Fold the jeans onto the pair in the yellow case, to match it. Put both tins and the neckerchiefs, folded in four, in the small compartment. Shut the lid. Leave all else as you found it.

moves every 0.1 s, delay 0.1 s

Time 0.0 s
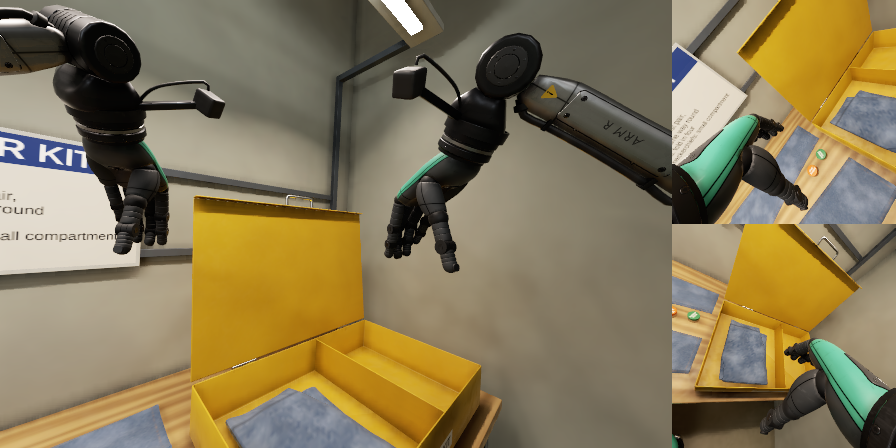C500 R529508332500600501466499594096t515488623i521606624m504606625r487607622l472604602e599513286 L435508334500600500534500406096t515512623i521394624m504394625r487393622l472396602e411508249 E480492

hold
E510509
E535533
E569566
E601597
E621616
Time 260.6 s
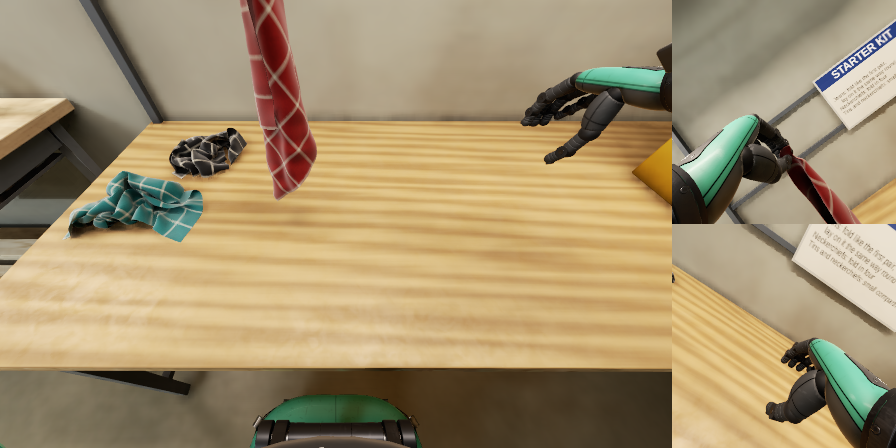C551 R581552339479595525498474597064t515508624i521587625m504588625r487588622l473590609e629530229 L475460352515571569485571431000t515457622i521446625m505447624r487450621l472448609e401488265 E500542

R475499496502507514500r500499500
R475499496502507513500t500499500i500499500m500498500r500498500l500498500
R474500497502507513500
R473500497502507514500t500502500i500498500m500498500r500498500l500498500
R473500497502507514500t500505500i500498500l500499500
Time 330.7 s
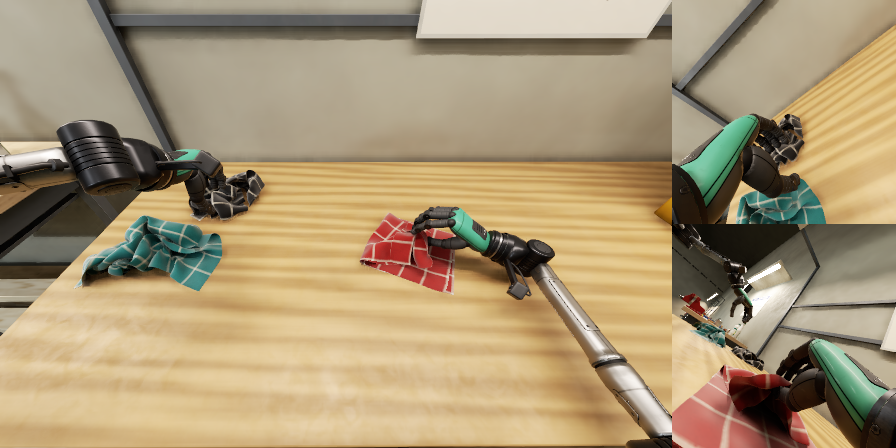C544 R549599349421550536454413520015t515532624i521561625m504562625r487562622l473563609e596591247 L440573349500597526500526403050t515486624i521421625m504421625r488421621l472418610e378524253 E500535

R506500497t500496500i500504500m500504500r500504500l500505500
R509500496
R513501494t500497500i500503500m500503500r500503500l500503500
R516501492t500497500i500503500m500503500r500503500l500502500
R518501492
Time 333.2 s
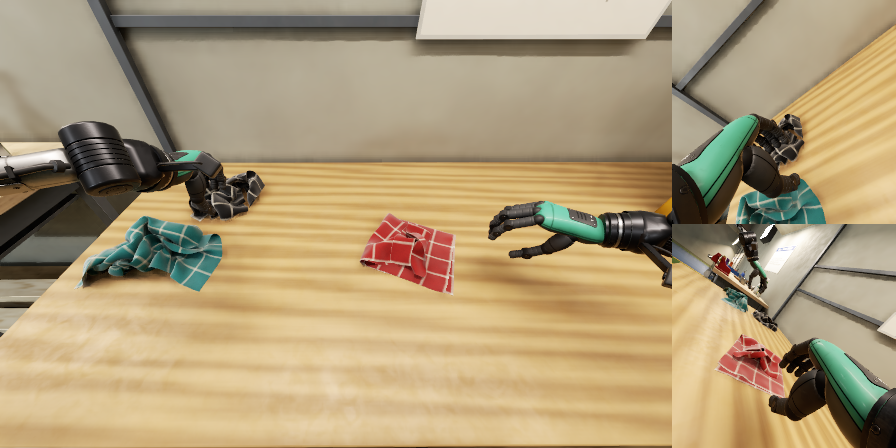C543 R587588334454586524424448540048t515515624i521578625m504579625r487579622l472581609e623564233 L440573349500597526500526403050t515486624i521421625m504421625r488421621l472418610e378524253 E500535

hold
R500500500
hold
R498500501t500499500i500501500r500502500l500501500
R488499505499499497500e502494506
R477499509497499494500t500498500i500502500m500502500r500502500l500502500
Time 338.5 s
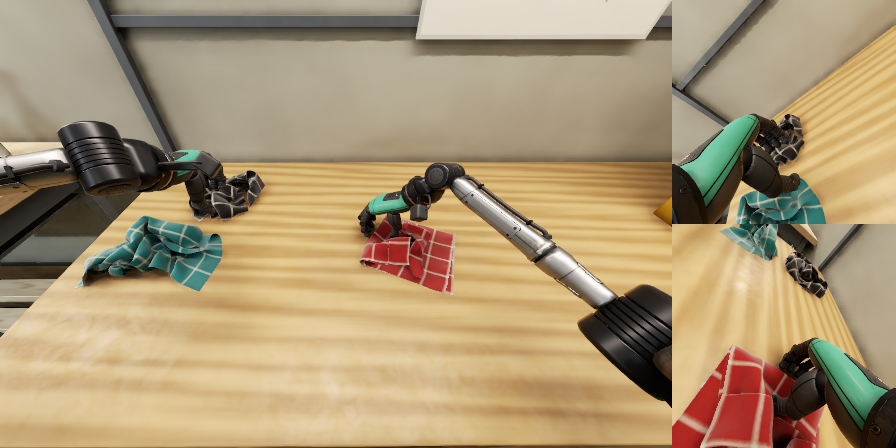C543 R528610360500600500412500547041t515519624i521574625m504576625r487574621l472576609e591571278 L440573349500597526500526403050t515486624i521421625m504421625r488421621l472418610e378524253 E500535

R503504498t500503500i500495500m500495500r500496500l500496500
R504504498t500503500i500496500m500495500r500495500l500495500
R504504498t500503500i500495500m500495500r500496500l500495500
R504504498t500504501i500495500m500495500r500495500l500495500
R503504498t500507501i500495500m500495500r500495500l500495500
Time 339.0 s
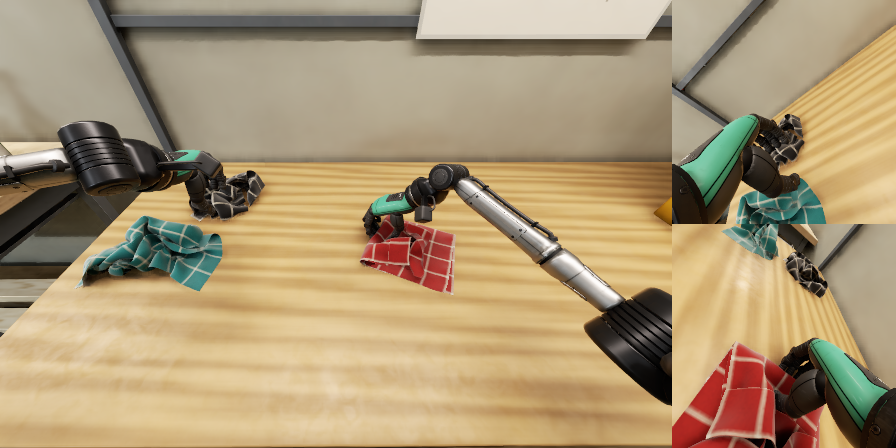C543 R530610359500600500412500547027t515525623i521567625m504568625r487567622l472569609e593571277 L440573349500597526500526403050t515486624i521421625m504421625r488421621l472418610e379524253 E500535

R503504497500500500500t500503501i500495500m500495500r500495500l500495500
R504504497t500503500i500495500m500495500r500495500l500495500
R504505498t500504500i500495500m500495500r500495500l500494500
R504504498i500494500m500495500r500496500
R504504498t500503501i500494500m500495500r500495500l500495500
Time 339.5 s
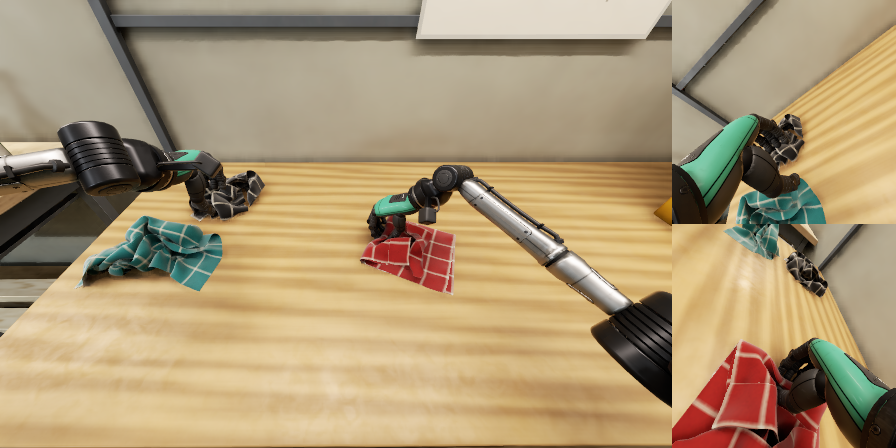C543 R532610358500600501412500547015t515532624i521561626m504561626r487559622l472561609e594571276 L440573349500597526500526403050t515486624i521421625m504421625r488421621l472418610e379524253 E500535

R504504498t500504500i500493499m500494499r500495500l500494500
R503504498t500504500i500492499m500494499r500495500l501494500
Rt500506500i500492499m500493499r500494500l501494500
Rt500501500i499492499r500494500l501494500
Ri499497499m500493499r500494500
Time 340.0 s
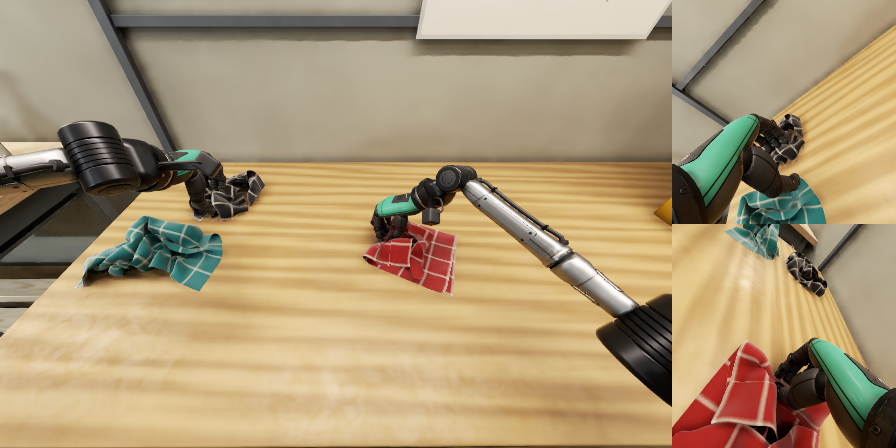C543 R533609358500600501412499547007t515534625i522555627m504557627r487552622l473552610e595571276 L440573349500597526500526403050t515486624i521421625m504421625r488421621l472418610e379524253 E500535

Rm500493499
Rm500493499
R502505499t501507499i500495499m500498499
Rt501515496i499490497m501497497
Rt502523492i499486494m501494496
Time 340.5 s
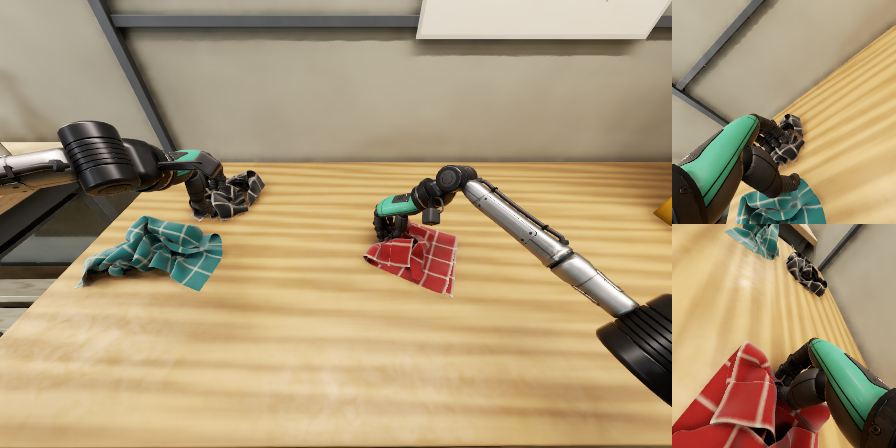C543 R533609358500600501412499547005t515533625i521555627m504552626r487547622l473549609e595571275 L440573349500597526500526403050t515486624i521421625m504421625r488421621l472418610e379524253 E500535

Rt503526490i499484493m501492496
Rt503524491i499485494
hold
hold
R502500498
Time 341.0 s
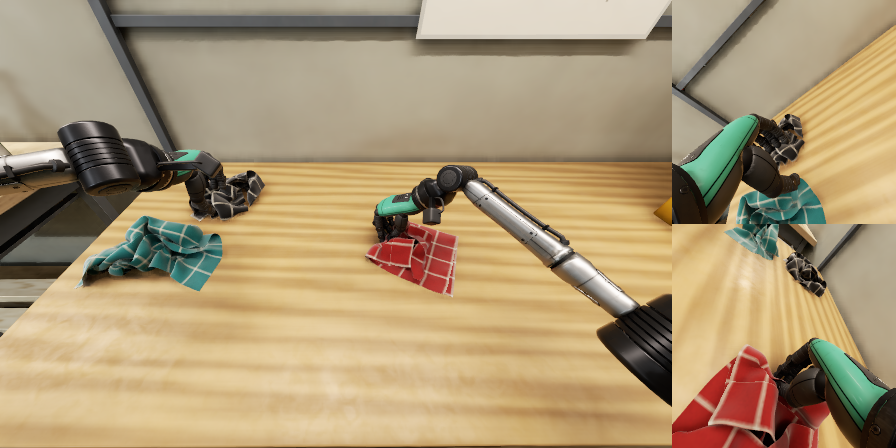C543 R533609358499600501412499547000t516539624i523552626m504552626r487547622l473549609e595571275 L440573349500597526500526403050t515486624i521421625m504421625r488421621l472418610e379524253 E500535

R503495498
R503490498
R503486498
R503485498
R502485499
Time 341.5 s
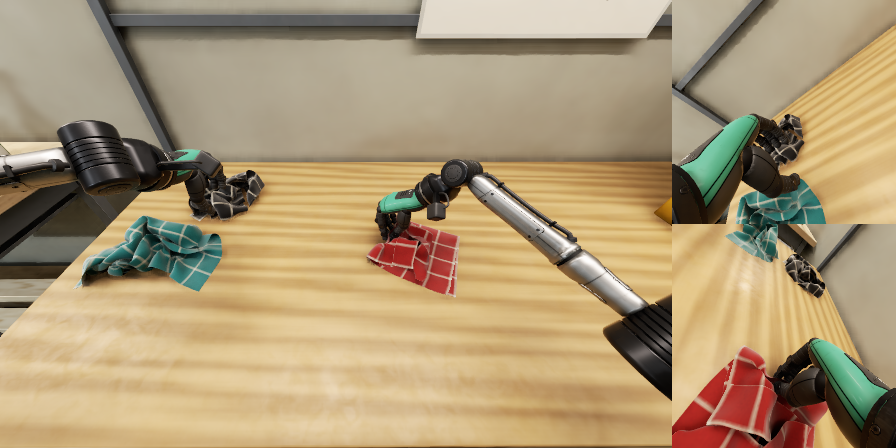C543 R534605356500600500412500547000t516539624i522552626m504552626r487547622l473549609e597570275 L440573349500597526500526403050t515486624i521421625m504421625r488421621l472418610e378524253 E500535

R502486499
R503486499
R503486499
R503486498
R502487498
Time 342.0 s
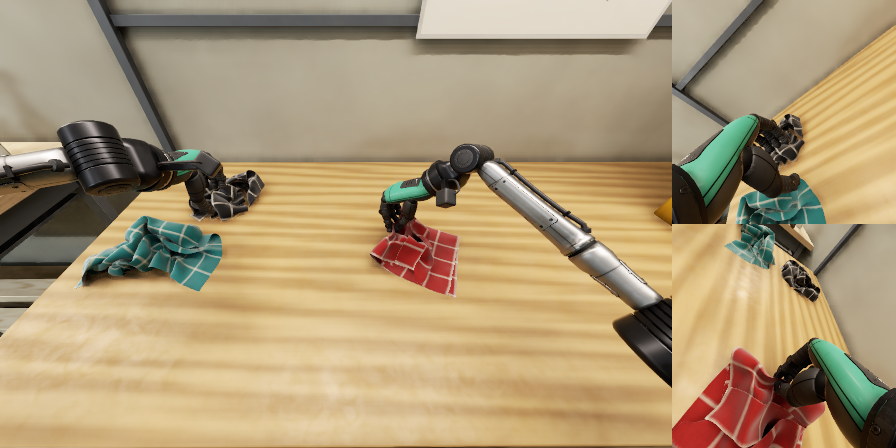C543 R535597356500600500412500547000t516539624i522552626m504552626r487547622l473549609e598567276 L440573349500597526500526403050t515486624i521421625m504421625r488421621l472418610e378524253 E500535

R502488499
R501492500
R501496500
hold
hold
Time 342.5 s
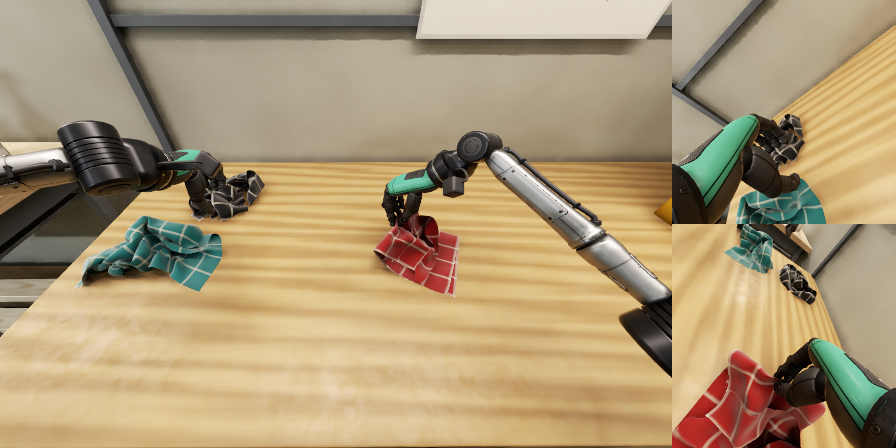C543 R536593355500600500412500547000t516539624i522552626m504552626r487547622l473549609e599566276 L440573349500597526500526403050t515486624i521421625m504421625r488421621l472418610e378524253 E500535

hold
hold
hold
hold
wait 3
R503494498501501501500
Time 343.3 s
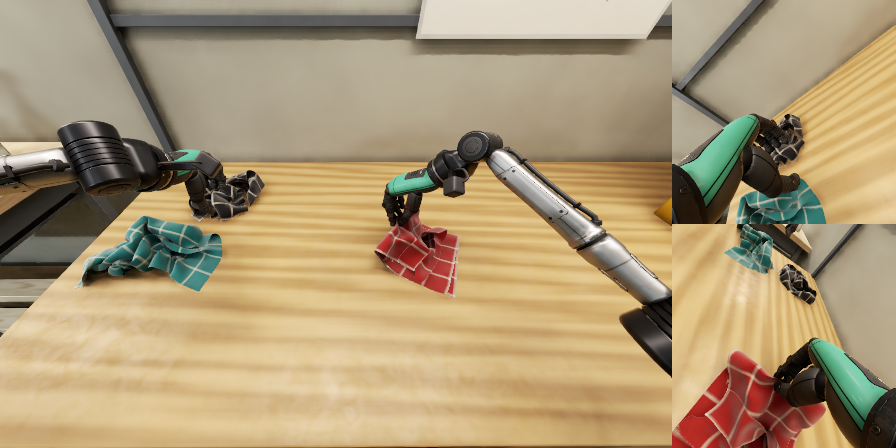C543 R536593355500600500412500547000t516539624i522552626m504552626r487547622l473549609e599566276 L440573349500597526500526403050t515486624i521421625m504421625r488421621l472418610e378524253 E500535

R506489497501502502500
R507486496501502502500
R507486496501502502500
R507486496501503502500
R507487497501503502500
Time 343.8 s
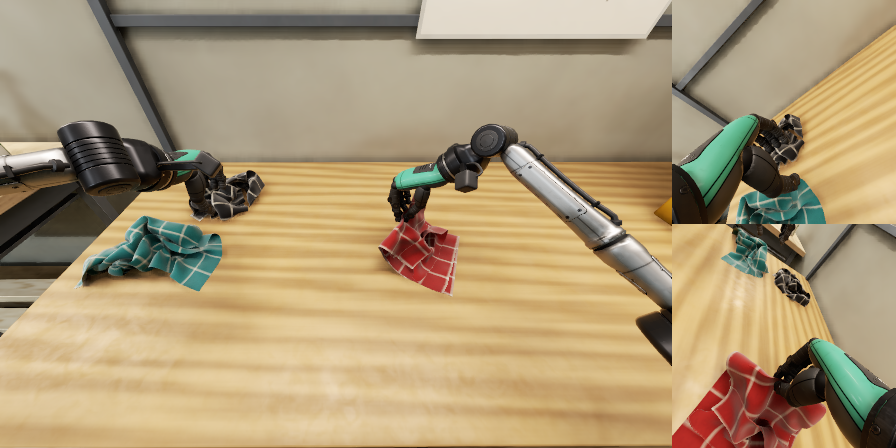C543 R539587354496600502413496550000t516539624i522552626m504552626r487547622l473549609e603565273 L440573349500597526500526403050t515486624i521421625m504421625r488421621l472418610e378524253 E500535

R507487497501502502500
R507486496501502502500
R507486496501502503500
R507487496502502503500
R507487496502502502500
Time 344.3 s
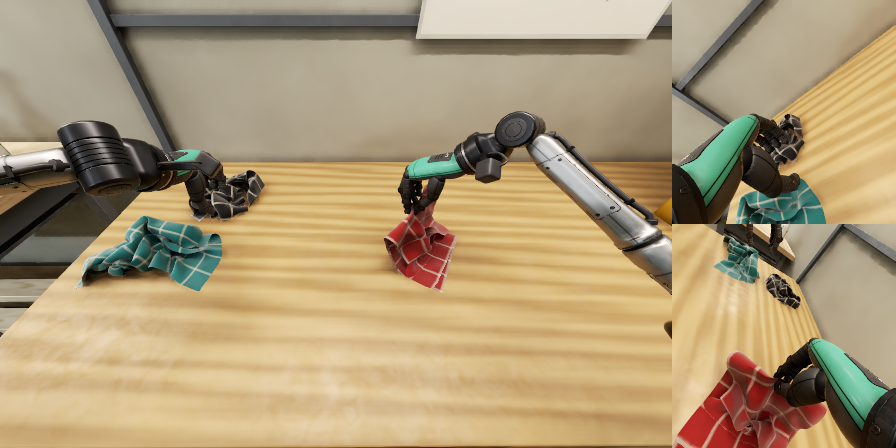C543 R543580352492600505416491553000t516539624i522552626m504552626r487547622l473549609e607563270 L440573349500597526500526403050t515486624i521421625m504421625r488421621l472418610e378524253 E500535

R507486496501503502500
R507486497501503502500
R506488497501502502500
R504492498
hold
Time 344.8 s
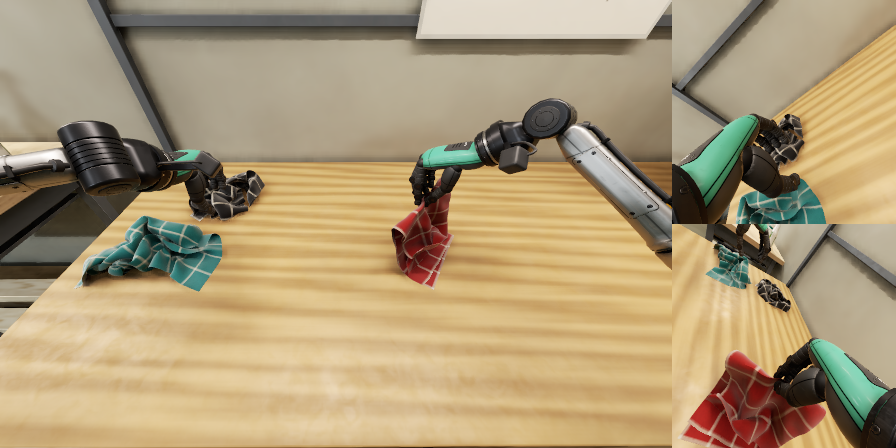C543 R546573350489599508419486557000t516539624i522552626m504552626r487547622l473549609e610562267 L440573349500597526500526403050t515486624i521421625m504421625r488421621l472418610e378524253 E500535

hold
hold
hold
hold
hold
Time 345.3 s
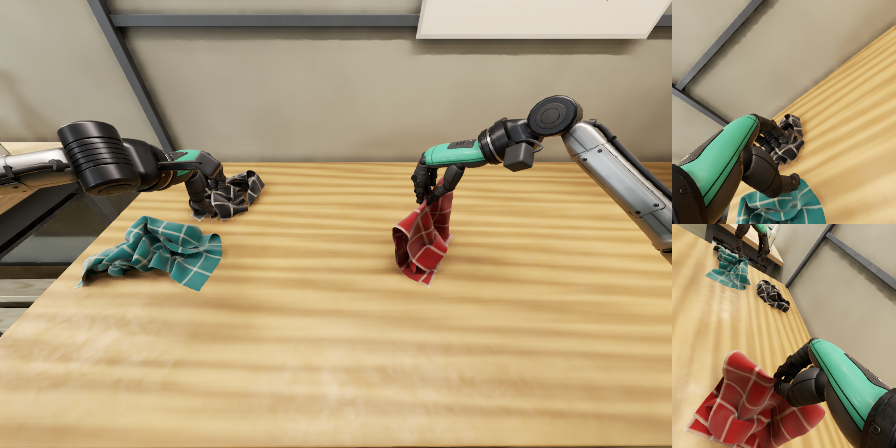C543 R546573350489599508419486557000t516539624i522552626m504552626r487547622l473549609e609562267 L440573349500597526500526403050t515486624i521421625m504421625r488421621l472418610e378524253 E500535

hold
hold
hold
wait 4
R501490498501504501500e505494497
R502481496501508501500
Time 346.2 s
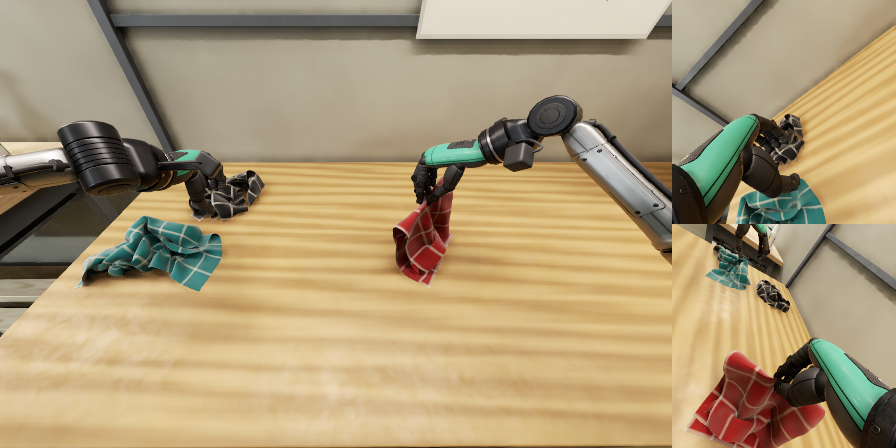C543 R546573350489599508419486557000t516539624i522552626m504552626r487547622l473549609e610561267 L440573349500597526500526403050t515486624i521421625m504421625r488421621l472418610e378524253 E500535

R502477496501510501500
R501477496501510501500
R501477496502509501500
R502477496502509501500
R502478496501509502500
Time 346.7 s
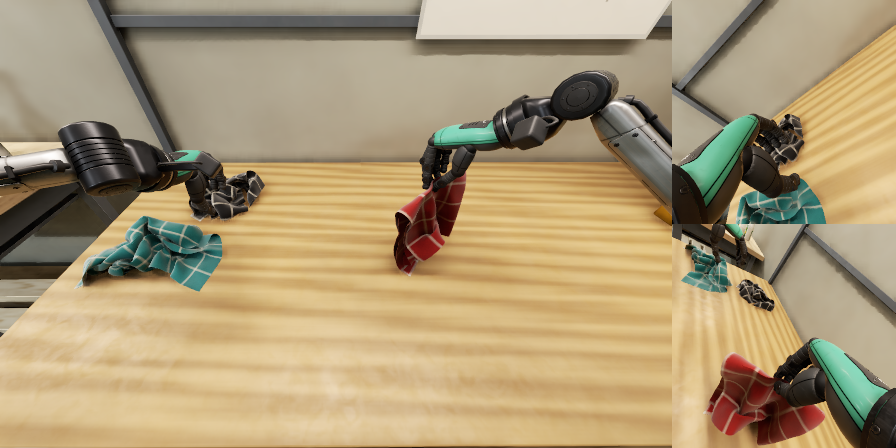C543 R547561348488598513430483570000t516539624i522552626m504552626r487547622l473549609e613557265 L440573349500597526500526403050t515486624i521421625m504421625r488421621l472418610e378524253 E500535

R501478496501509502500
R501478496501509501500
R501477497501510501500
R500478497501510501500
R500478496502510500500
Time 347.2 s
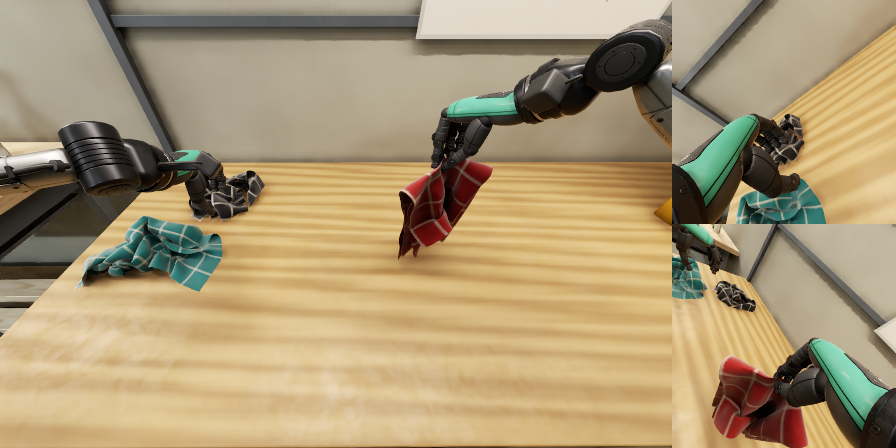C543 R548549346488598517445479581000t516539624i522552626m504552626r487547622l473549609e614553266 L440573349500597526500526403050t515486624i521421625m504421625r488421621l472418610e378524253 E500535

R500479496502510500500
R500479496501511500500
R499479496501511500500
R499479496501511500500
R499479496501510501500
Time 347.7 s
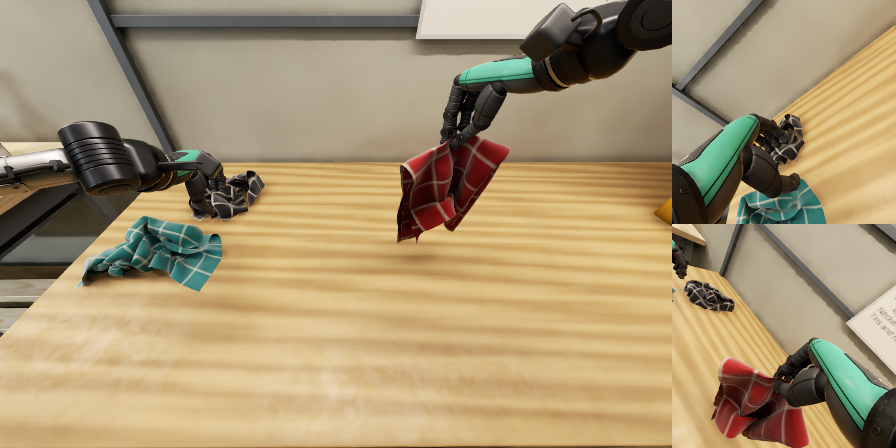C543 R548538344491597522462477589000t516539624i522552626m504552626r487547622l473549609e613548270 L440573349500597526500526403050t515486624i521421625m504421625r488421621l472418610e378524253 E500535

R500479496501510501500
R500479496501511500500
R499480496501510500500
R499487498501506500500
hold
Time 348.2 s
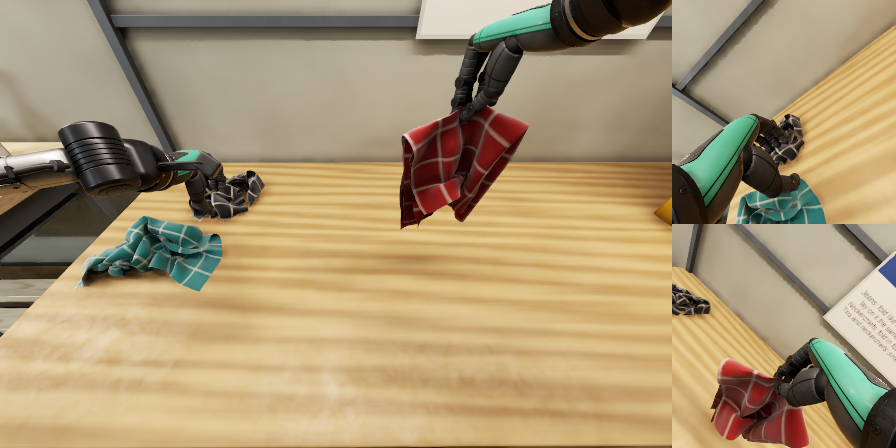C543 R547527342494597525479474594000t516539624i522552626m504552626r487547622l473549609e610544274 L440573349500597526500526403050t515486624i521421625m504421625r488421621l472418610e378524253 E500535

hold
hold
hold
hold
hold
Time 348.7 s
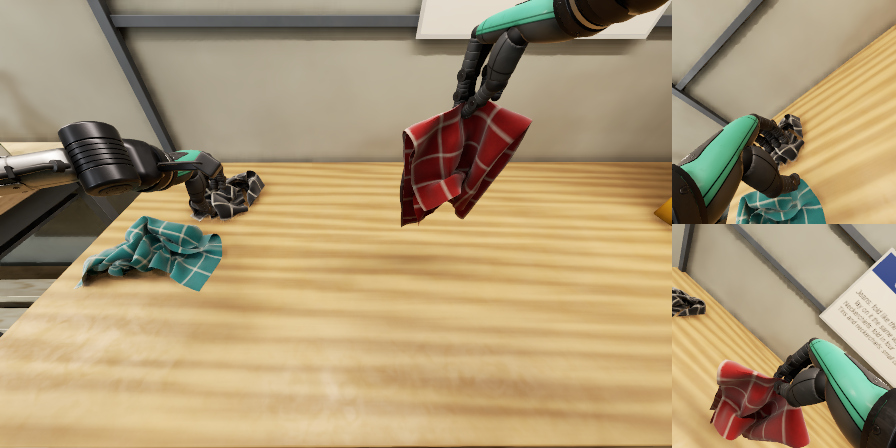C543 R548527343495597525480474594000t516539624i522552626m504552626r487547622l473549609e610544274 L440573349500597526500526403050t515486624i521421625m504421625r488421621l472418610e378524253 E500535

hold
hold
hold
hold
hold
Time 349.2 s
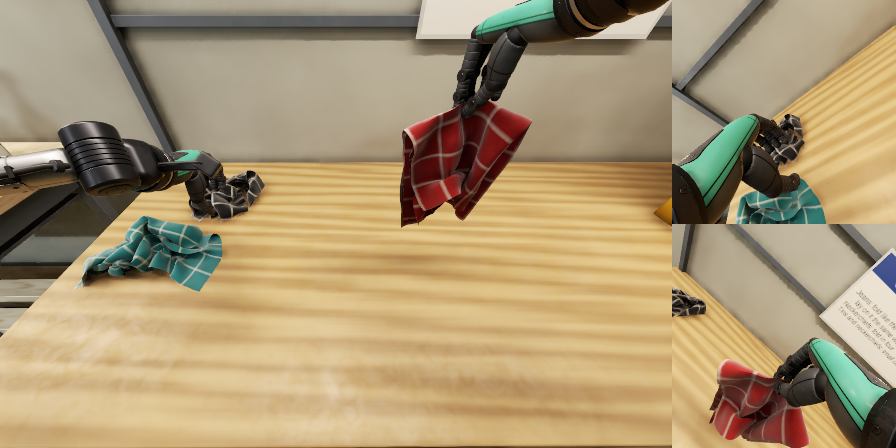C543 R547527343495597525480474594000t516539624i522552626m504552626r487547622l473549609e610544274 L440573349500597526500526403050t515486624i521421625m504421625r488421621l472418610e378524253 E500535

hold
hold
hold
hold
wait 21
R499500506508501501500
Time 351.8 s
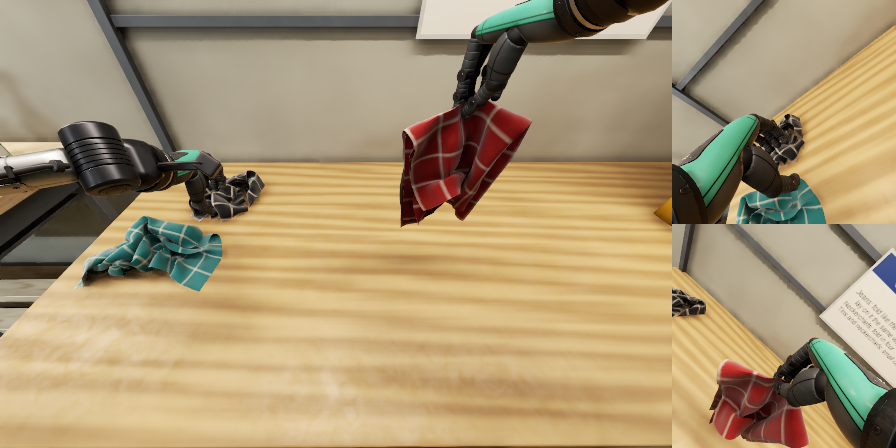C543 R547527343495597525480474594000t516539624i522552626m504552626r487547622l473549609e610544274 L440573349500597526500526403050t515486624i521421625m504421625r488421621l472418610e378524253 E500535

R499499511515501503500
R499499513518501503500
R499499514518502503500e510510485
R499500514518502503500
R499500513518501504500
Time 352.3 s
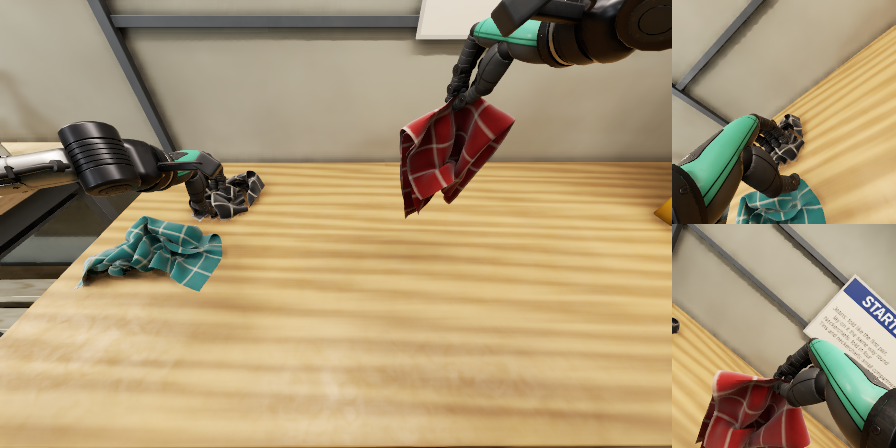C543 R547526351491584553484446583000t516539624i522552626m504552626r487547622l473549609e614549268 L440573349500597526500526403050t515486624i521421625m504421625r488421621l472418610e378524253 E500535

R499500514519501504500
R499500514519501503500
R499501514518501503500
R498501514518502503500
R498501515518502504500
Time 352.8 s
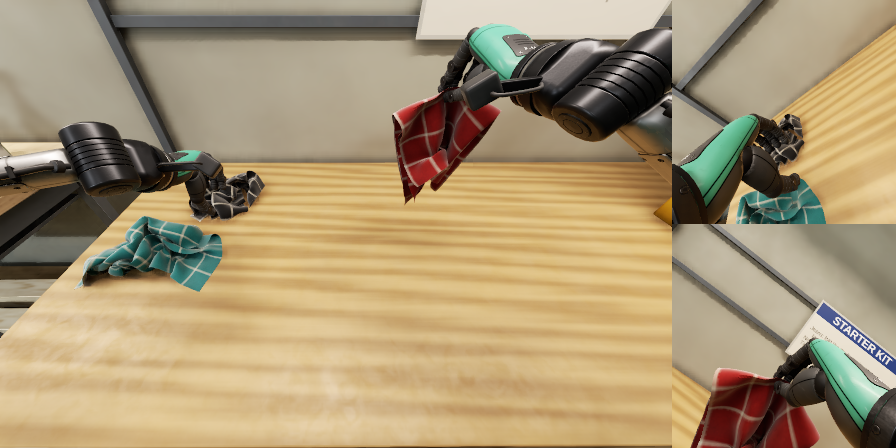C543 R546526359488561578489421560000t516539624i522552626m504552626r487547622l473549609e615558262 L440573349500597526500526403050t515486624i521421625m504421625r488421621l472418610e378524253 E500535

R498501515519501504500
R499501515519501503500
R499502514517502503500e484528500
R499502509511501502500
hold
